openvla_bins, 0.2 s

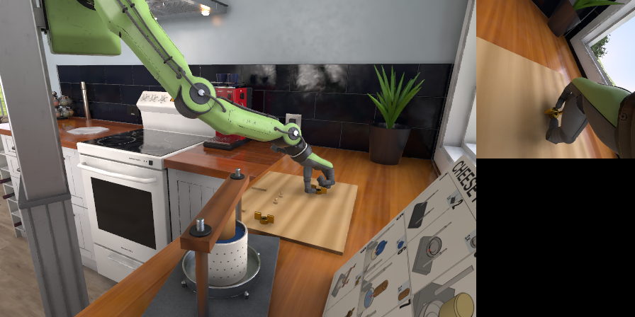R 258 109 887, 14 99 6, 92 -15 37, 13, tips 17 26 107, 18 64 108, 6 43 74, -10 40 66. Base. Camera 373, 1 -96 -29

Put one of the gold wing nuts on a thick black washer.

128 128 128 128 128 128 19 128 131 128 128 126 128 128 128 128 128 128 128 128 128 128
